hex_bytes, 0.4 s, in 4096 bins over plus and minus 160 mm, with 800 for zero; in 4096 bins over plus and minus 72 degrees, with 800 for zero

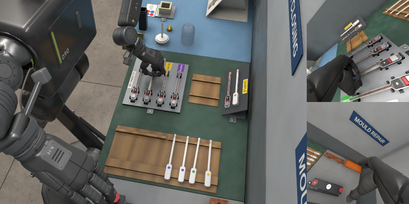R -133 608 273, 0 100 0, 93 0 -35, 96, tips 15 -12 123, 21 106 124, 4 106 125, -13 107 122, -28 104 102. L -2 1086 950, 0 100 0, -100 0 7, 0, tips 17 -38 106, 19 -53 108, 7 -43 71, -10 -40 63, -21 -39 57. Base. Camera 1102, 0 80 60, 100 0 0

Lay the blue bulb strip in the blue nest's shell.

8008008008008008000008008008008008008008008008008008008008008008007FE7FE7E2800800800FFF8008008008008008008007FF7F48007F37F17F97F37F0800800800
